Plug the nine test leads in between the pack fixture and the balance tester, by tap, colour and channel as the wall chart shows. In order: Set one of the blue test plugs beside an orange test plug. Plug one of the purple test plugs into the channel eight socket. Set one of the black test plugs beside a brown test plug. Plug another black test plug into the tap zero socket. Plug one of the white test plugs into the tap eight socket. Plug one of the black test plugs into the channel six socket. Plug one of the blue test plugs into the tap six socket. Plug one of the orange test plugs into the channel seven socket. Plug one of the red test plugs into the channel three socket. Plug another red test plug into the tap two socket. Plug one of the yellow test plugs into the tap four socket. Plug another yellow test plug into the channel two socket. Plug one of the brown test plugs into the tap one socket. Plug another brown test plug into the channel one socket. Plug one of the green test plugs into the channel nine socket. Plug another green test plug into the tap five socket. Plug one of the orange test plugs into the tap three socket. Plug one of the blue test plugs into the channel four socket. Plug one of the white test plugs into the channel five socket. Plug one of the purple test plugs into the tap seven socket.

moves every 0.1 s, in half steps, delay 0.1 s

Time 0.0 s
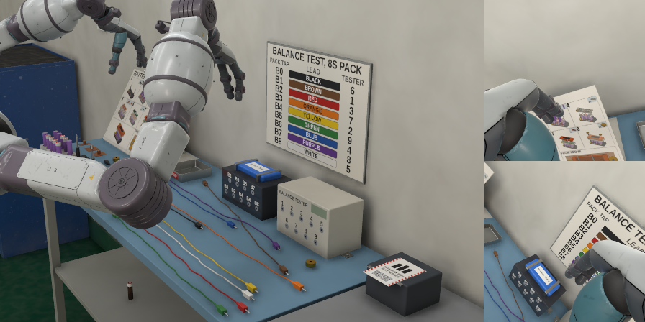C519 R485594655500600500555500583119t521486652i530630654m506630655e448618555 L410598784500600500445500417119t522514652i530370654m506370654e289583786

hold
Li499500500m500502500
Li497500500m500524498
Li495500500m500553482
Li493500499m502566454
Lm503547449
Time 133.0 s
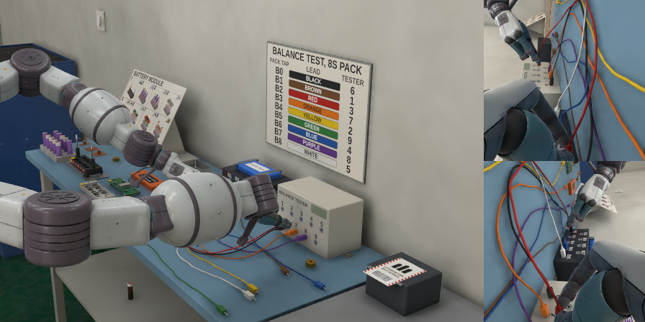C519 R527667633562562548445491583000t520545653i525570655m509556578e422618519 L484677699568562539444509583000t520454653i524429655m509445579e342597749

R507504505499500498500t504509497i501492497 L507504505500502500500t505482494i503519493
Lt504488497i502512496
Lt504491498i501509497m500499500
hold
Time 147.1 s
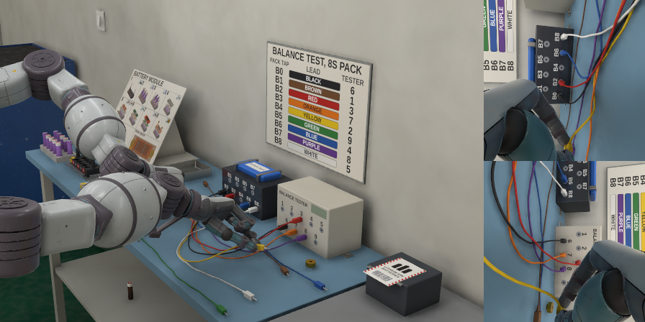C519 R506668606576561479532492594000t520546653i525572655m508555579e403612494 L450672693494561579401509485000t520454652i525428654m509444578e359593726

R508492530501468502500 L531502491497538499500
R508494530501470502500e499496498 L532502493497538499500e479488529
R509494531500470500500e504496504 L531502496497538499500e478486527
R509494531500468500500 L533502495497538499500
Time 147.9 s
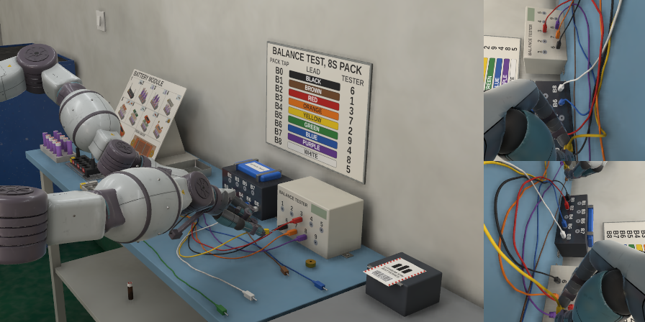C519 R510665620578562513490492599000t520546653i525572655m508555579e407607498 L465672689534561572407509537000t520454652i525428654m509444578e351591737

R509498518501482502500t505516495i502483494m500501500e513488516 L521504498498524501500e486498516
R510502520501482502500t504509498i501490497e515500517 L522502500497524499500e485502519
R514498524500478500500t504510497i501489496e510506511 L527504500497528499500e486506521
R512502528498476501500t504509497i501490496e519528520 L530508501499530498500e492506515
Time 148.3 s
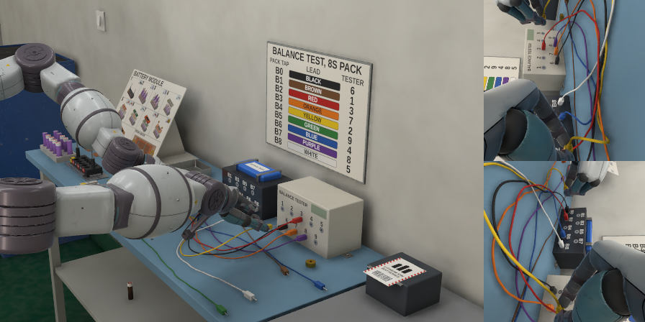C519 R512665626574562526474492596000t521545653i525572655m508556578e410606502 L471673688548561563417509555000t520454652i525428654m509444578e348591740

R516498532500472500500t503512496i501488496e513520512 L535508503500532500500e487512520
R519502533500470500500t503514495i502486495 L539508503498536501500
R523498538500468500500t503517495i503484495 L544506507497538499500
R524504539500470500500t503518494i503482493e537530551 L545512509497538499500e496512509
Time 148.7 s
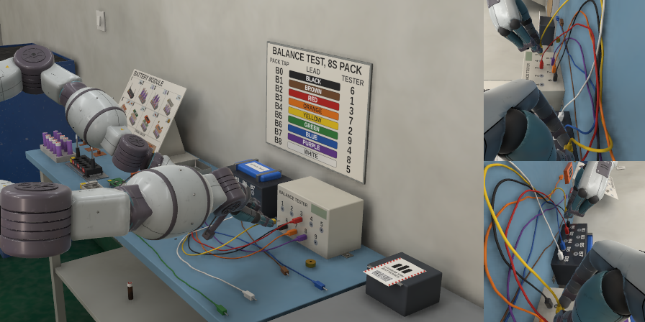C519 R515665633568562539456492589000t521545653i525572655m508556579e416611509 L479674688561561551431508572000t520454652i525428654m509444578e346594744

R530506538500476500500t503520493i503480492 L546514513497532499500
R533510535500484500500t503521493i503479492 L549512513499522498500
R528508529t503519493i503481493 L538516514500512500500
R521506519t503513496i502487496 L529510513
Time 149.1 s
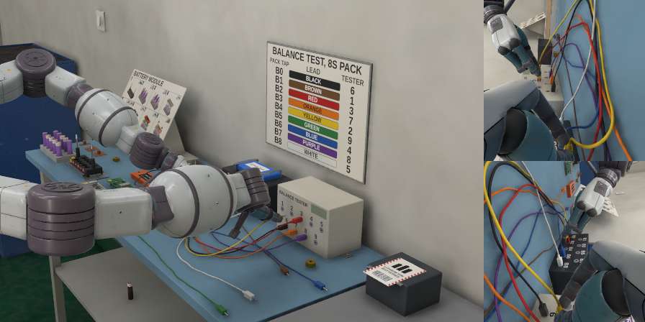C519 R521667641562562548445491583000t520545653i524571655m508556579e422615519 L489677690568561540444508583000t520454652i525428654m509444578e348596742

R511502508t503509497i502490497 L514502506t504485495i502514495
Lt503491498i501508498
L500498500t503495499i500504499
Ri501490497
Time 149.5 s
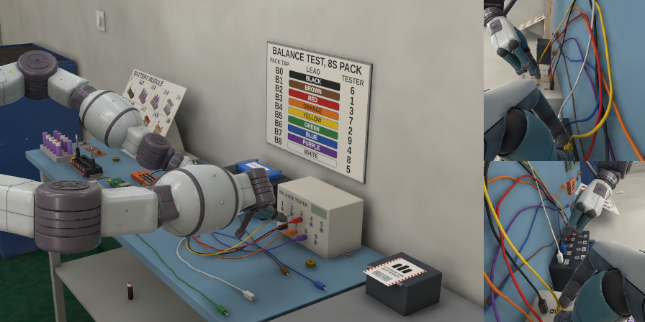C519 R523667642563562548445491583000t521545653i525572655m508556579e423615521 L490678691569561539445509583000t521454652i524427654m509444578e349597741

L501500502t502494498i500506498
R501498502502500499500 L504500507t501493498i501507498
R501496502503500496500 L508496512
R504496504 L508496512
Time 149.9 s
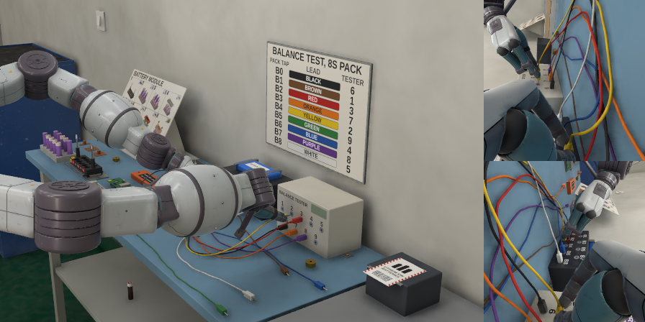C519 R523667642564560548445491583000t521545653i524572655m508556579e423615521 L492677693569561539445509583000t521455652i524427654m509444578e349597741

R507498505 L508498507
R508500507 L509502504
R510502506 L511504504t501492498i501508498
R506502504 L508504503i501507498
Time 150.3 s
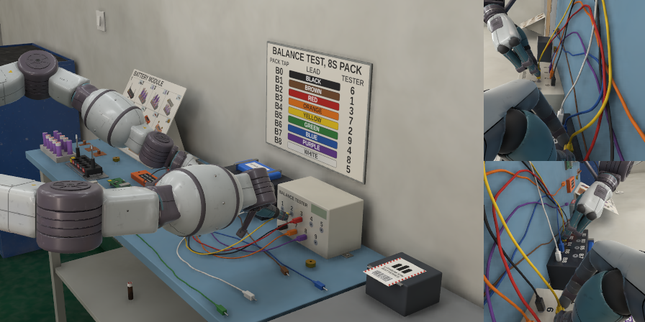C519 R524666643564560549445491583000t522545653i524572655m508556579e424616523 L493677693569561539445509583000t521454652i524427654m509444578e350597740

Rt501512497i502487496 L505502502t501490497i501509497
Rt501514496i502485495 Lt502488496i502511496
Rt502516495i503483494 Lt502486496i502513496
Rt502520493i503480492 Lt502483494i503517494
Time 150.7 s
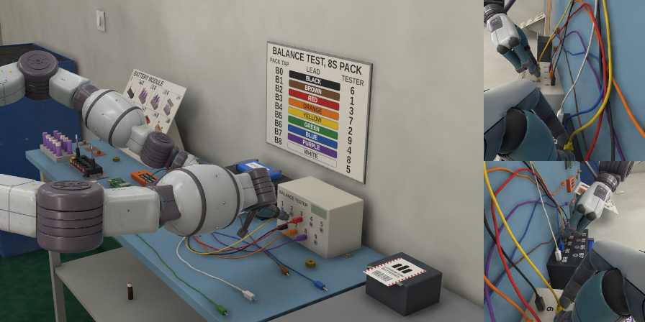C519 R524666643564560548445491583000t521545653i524571655m508556579e424616523 L493677693569561539445509583000t521454652i524427654m509444578e350597740

R506504504t503523492i504477491 L505504506t502480493i503519493
R509504504 L508504507i503520493
R510504506t503523492 L511504508
R509504504
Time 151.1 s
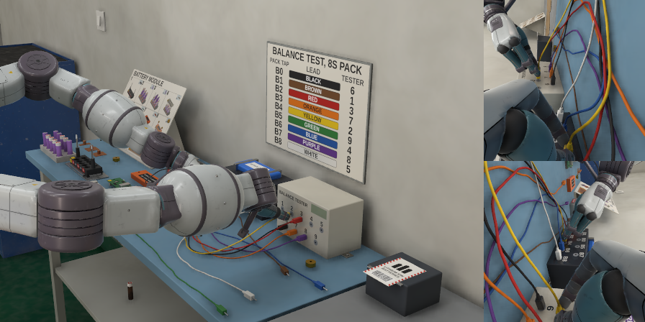C519 R525667644564560549445491583000t521545653i524571655m508556579e425616524 L494677694569561539445509583000t521454652i524428654m509444578e350597740

R508504503 L507504505
R509504504 L508504507
R512504505 L510506511
R514506506 L513506512
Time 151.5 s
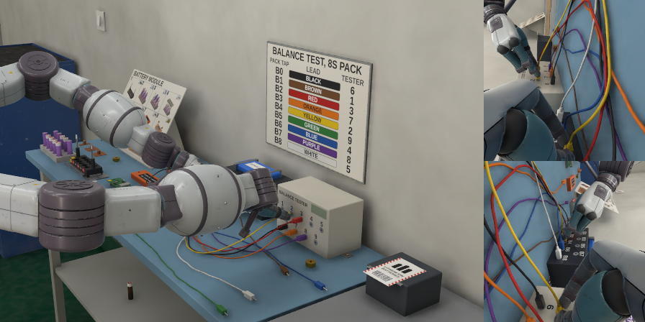C519 R525667644564560549445491583000t521545653i524571655m508556579e425616524 L494677694569561539445509583000t521454652i524428654m509444578e351597739

R515506508 L515506513
R517508512 L517508516
R519508511 L517508516
R519508511 L520508517
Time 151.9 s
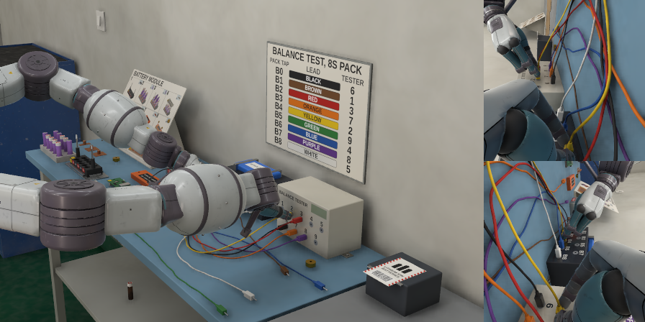C519 R527667644563560549445491583000t521545653i524571655m508556579e426616526 L495677695569561539445509583000t521454652i524428654m509444578e351597739

R515506508
hold
R512506505 L512508510
R509506504 L508508507
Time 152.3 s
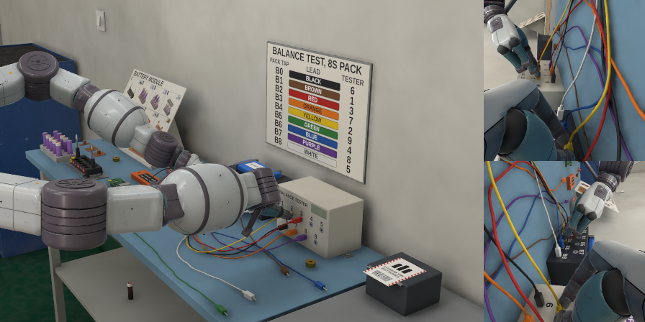C519 R527667644563560549445491583000t521545653i524571655m508556579e426616526 L495677695569561539445509583000t521454652i524428654m509444578e351597739

R505504502 L505506506
R503502501 L503504505
R501502502 L502502504
R500502500 L501502502
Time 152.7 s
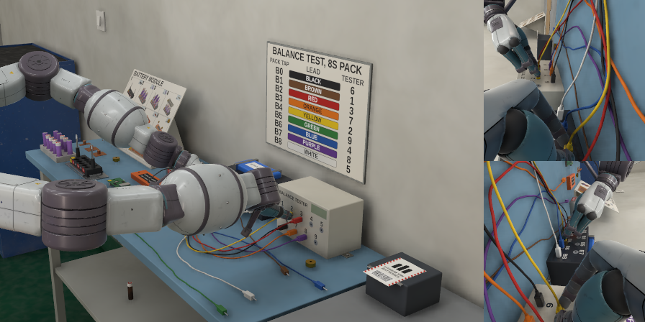C519 R526667644564560548445491583000t521545653i524571655m508556579e425616525 L495677695569561539445509583000t521454652i524428654m509444578e351597739

R500502500 L499502503
Rt503521493i503480492
Rt503514495i503486495 L501502502
Rt503511497i502490497
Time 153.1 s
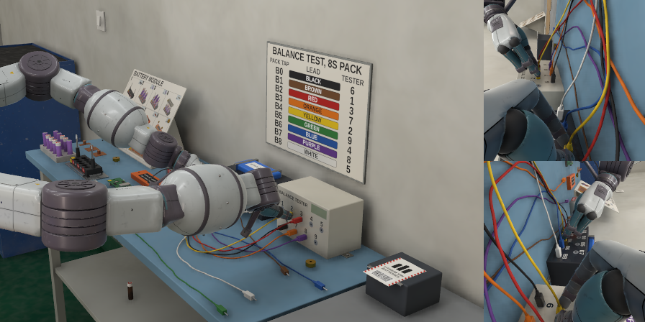C519 R526667644564560548445491583000t520545653i524571655m508556579e425616525 L495677695569561539445509583000t520453652i524428654m509444578e351597739

Rt502509497i501491497 Lt503485495i503516494
Rt500503499i500496499 Lt501494498i501506498
Rt499500500i500499500 Lt500501500i500499500
R500500500i500500499
Rt501500500i500500499 Lt500501500
Rt501500500i500501500 Lt500501500i500500499
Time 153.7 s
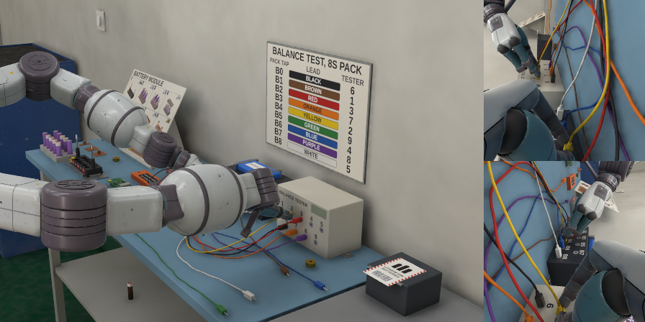C519 R526667644564560548445491583001t520543653i524574655m509556579e425616525 L495677695569561539445509583000t520455652i524425655m509444578e351597739

Rt501498500i500502500 Lt500502500i499499500
Rt500496500i499504500 Li500499500
Li500499500
Rt500498500i499501500m500498503
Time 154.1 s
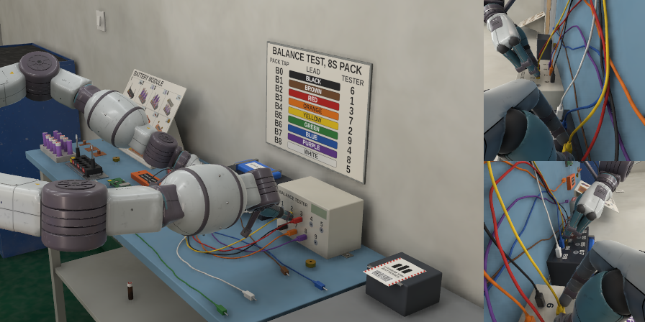C519 R526667644564560548445491583007t520540653i523577655m509556579e425616525 L495678695569561539445509583003t520457652i524424654m509444578e351597739

Rt501499500m500499504
Rt501500500i500499500m500499509 Lm500500501
Rm500501506 Lt501502500m500500502
R493490495m500500504 L495494498t501503501m500502509
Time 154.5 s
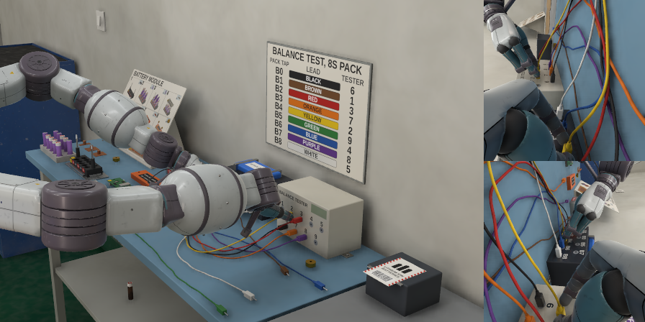C519 R526667644564560548445491583006t521540653i523577655m509555587e425616525 L495678695569561539445509583003t520457652i524424654m509444579e351597739

R484478486m500500503 L489484496m500504508
R476464470500508500500m500500503 L475466499m500501508
R471458456500516500500m500500503 L464454504m499498505
R473464455502526499500m500500503 L462456514500492500500m499498505
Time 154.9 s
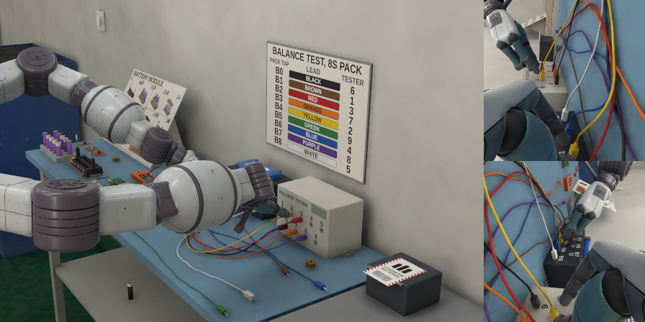C519 R522660638566560544450492586006t521540653i524576655m509555590e421612516 L491672695569561539445509583005t521460653i524424654m509446589e347592742

R481480462500534500500 L469468522498482501500e477462512
R491494473500534500500m500500502 L478482522499480503500
R496496479500530500500e480466479 L484488526501480502500
R495500480501528502500e485474483 L487492522500482500500
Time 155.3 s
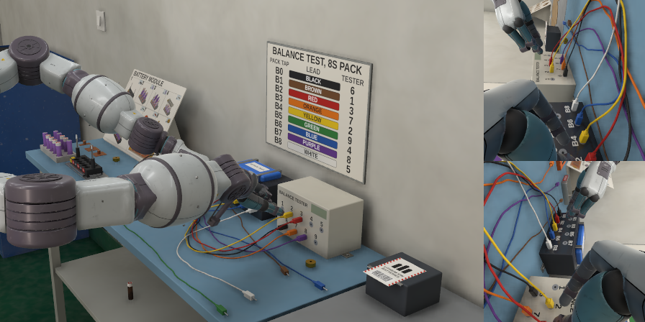C519 R520658631575560528472492596005t521540653i524576655m509555592e415606508 L485666700563562548434509575005t521460653i524424654m508445592e343585744

R495498485503522501500e488470490 L489492519500486500500
R496498488500518500500e492462497 L491494513500490500500
R499500489500516500500e495458503 L493496513501490502500
R500502491500516500500e496458506 L494498514500490500500
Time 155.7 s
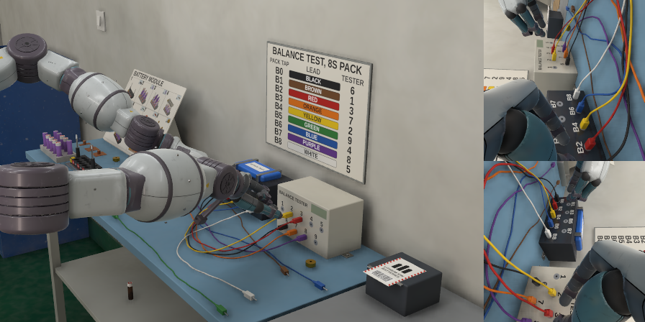C519 R519658628578560517486491599005t521540653i524576655m509555593e413599507 L482665704558562553428509569005t521460653i524424654m508445592e342584745

R499502489500516500500e495466503 L494496514502490499500
R499502489498518501500 L491498518500488500500
R500502487498524501500 L491496522500486500500
R501506484500528500500 L492498524501484502500
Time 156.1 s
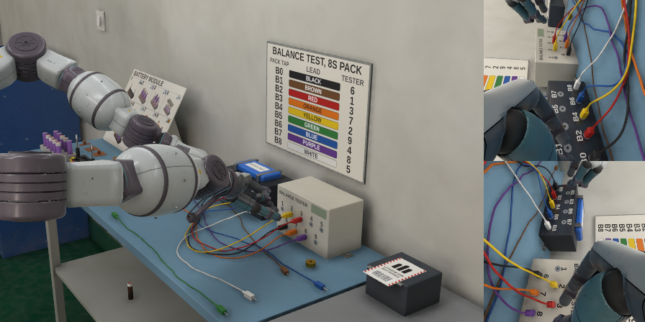C519 R519658624579561503502492600005t521540653i524576655m509555593e412598507 L480664709553562558422509561005t521460653i524424654m508445592e341584745

R502504481502532499500 L490498530501480502500
R503506479502536499500 L488498535500478500500e500490496
R504506480500538500500 L487500538500476500500
R504508480499540498500 L488502539502474499500
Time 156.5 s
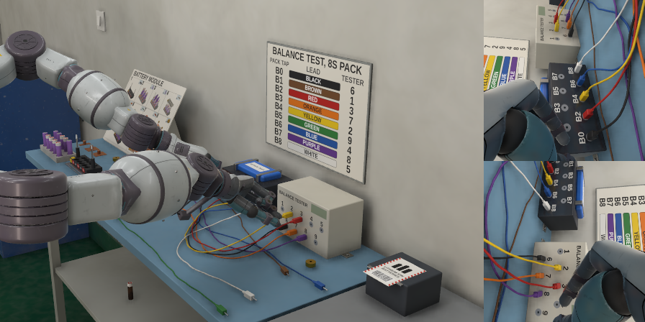C519 R520660620578561486525491596005t521540653i524576655m509555593e413604506 L478664715544562565414509550005t521460653i524424654m508445592e341582745

R504510482499540498500 L490504538502474499500
R506514481500540500500 L492506538501476502500e507518501
R506514481500540500500 L492506538501476502500e504532509
R506514481499540498500 L493508539500476500500
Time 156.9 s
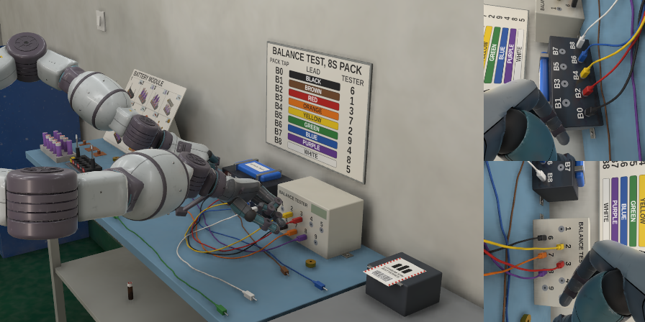C519 R521662614571561464551490585005t521540653i524576655m509555593e417604512 L475665724531562572406509533005t521460653i524424654m508445592e342586746

R507516483497540499500 L493510539500474500500
R509518482498540501500 L495510538502474499500
R511520481498542501500 L495512536503476501500e512526496
R512522483498542501500e520498535 L497514535501476502500e512540501
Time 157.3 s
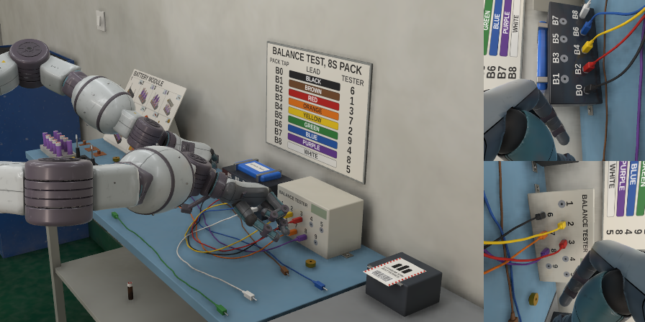C519 R522666609555561443576490564005t521540653i524576655m509555593e422603521 L473667733516562577401509513005t521460653i524424654m508445592e344590745

R512522487498540501500 L497518535500476500500e514540497
R513522489498540501500 L499518534502476499500e517528489
R511524490498536501500 L500520527502478499500e519520484
R510524493498532501500 L501522520500480500500e523518479
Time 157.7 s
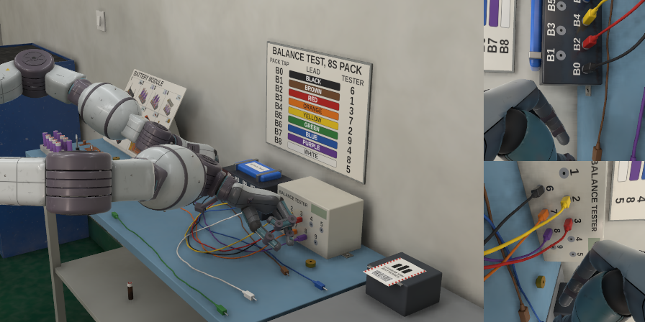C519 R524670606540561432589491544005t521540653i524576655m509555593e428603533 L472671739504562578400509498005t521460653i524424654m508445592e347597744

R509524496498522501500 L503520514501488502500
R506520499 L504516507
R502514499498504501500 L499510503
R499504498500502500500 L498502501
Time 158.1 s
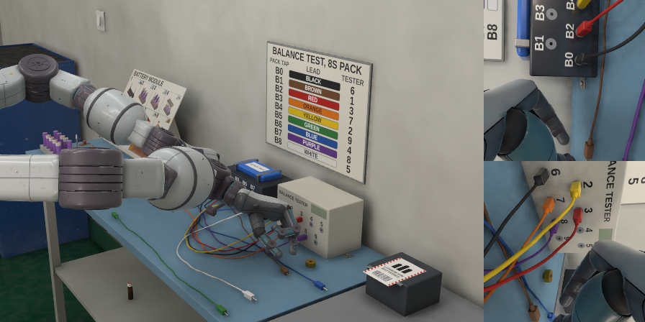C519 R525675605532561428594492534005t521540653i524576655m509555593e430604539 L472674741499562579401508493005t521460653i524424654m508445592e349599742

hold
hold
R498514492 L504514503
R496528484 L507528505
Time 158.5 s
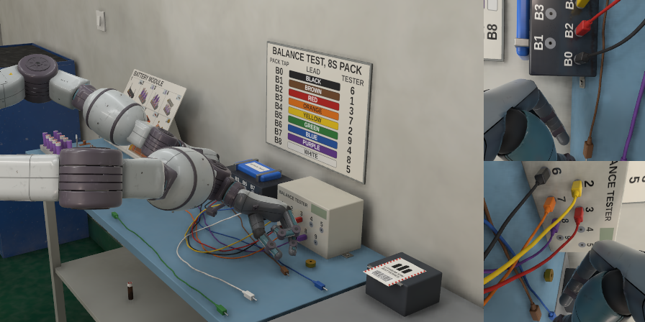C519 R524677604532561428594491534005t521540653i524576655m509555593e430604539 L473676742500562579401508493005t521460653i524424654m508445592e349600742

R497536486 L504534504
R500532496 L504528503
R498526501 L500524500
R497518504 L498518501
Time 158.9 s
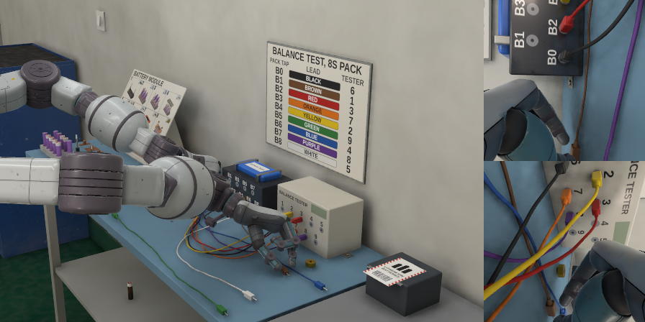C519 R524683603532561428594491534005t521540653i524576655m509555593e430607539 L473682742499562579401508493005t521460653i524424654m508445592e350605742

R499512503 L498514501e500504500
R500506504 L500514500e503502496
R500504509
R498502514 Lt503501500i500500501
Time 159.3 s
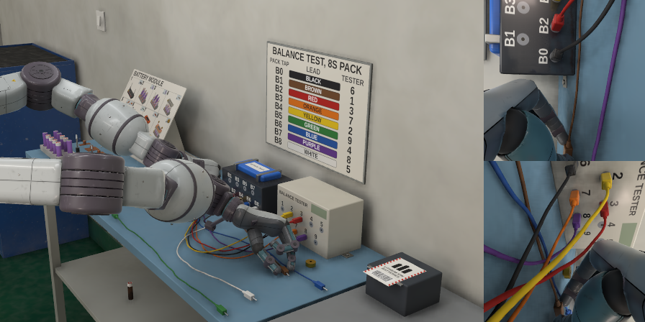C519 R524684604532561428594491534005t521540653i524576655m509555593e431607540 L473683742500561579401508493005t519460653i524424654m508445592e350605741

R498504514
R497504513 Lt504501500
Lt504501500
R500506504t501500500 Lt505501500i500499500
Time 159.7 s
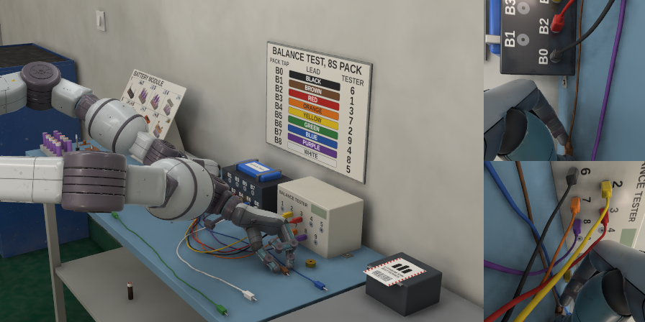C519 R523684606532561428594491534005t520540653i524576655m509555593e431607542 L473683742500561579401509493005t519460653i524424655m508445592e351605741

hold
Rt502500500
R501504502t503500500 Lt506500501i500499500m500501501
hold
Rt503502500i501498500 Lt504500501i500501500
Rt502505500i501494500 Lt502497500i500505500
R501506502 Lt502495500
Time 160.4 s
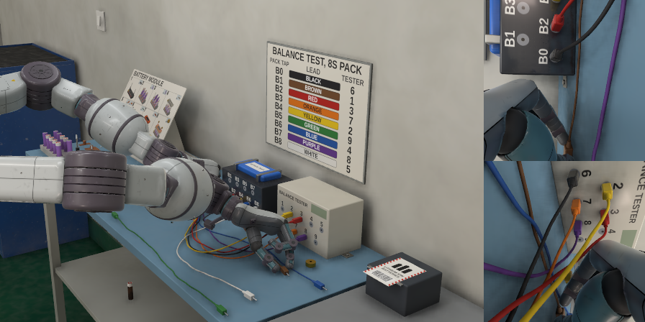C519 R523684607532561428594491534004t520541653i524575655m509555593e432607542 L473683742500561579401508493004t519460653i524424655m508446593e351605741

Rt502505500i501493500 Li501506500
R500504500t501502500i501492499 L500508500t502495500i501508499
R500490500t502505499i501492498e497504490 L496500497t502500500i501504499
R499470503t502514496i502484495m500500497e496496488 L490490494t502493498i502511496m500500498
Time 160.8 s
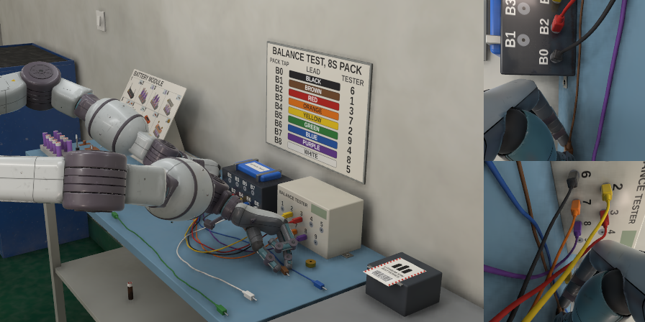C519 R523684607532561428594491534000t520543654i524571656m509555593e431607542 L473683742500561579401509493000t520457653i524427656m508446593e350605742

R496434506t503521493i504479492m500499496 L480466483t503485495i503517494m501501496e488470508
R493404513500496500500t502515496i502486495 L471442474t503481494i503517494e484454508
R487402515500484500500t502513497i502487496m500500496e484466468 L468430467499500498500t502483494i502514495m500500496e482452509
R484428513498472501500t502511497i501489496m500500496 L465440466500502500500t503486496i502512496m500500496e481460512
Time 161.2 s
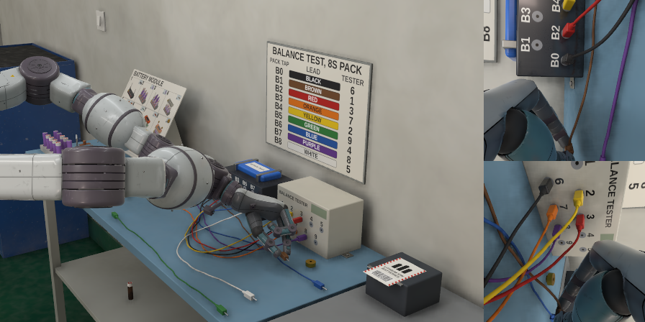C519 R522669609534561429593491537000t520544653i524570656m509554589e429601538 L469674738500561579401509493000t520456653i525430655m509447590e347597744

R488448513500464500500t502513496i502487496m500500496e487498464 L470444466501508502500t504484495i502514495m500500496e474456515
R489460514501460502500t503515495i503485494m500500496e471490438 L471444465500514500500t504482494i502516494m500500496e468454521
R485468514501458502500t503517495i503483494m500500496e471494436 L472450462500520500500t504480493i503518493m500500496e464460522
R482474513501460502500t503518494i503480493m500500496e471502441 L472458462500522500500t504479493i503519493m500500496e466464521
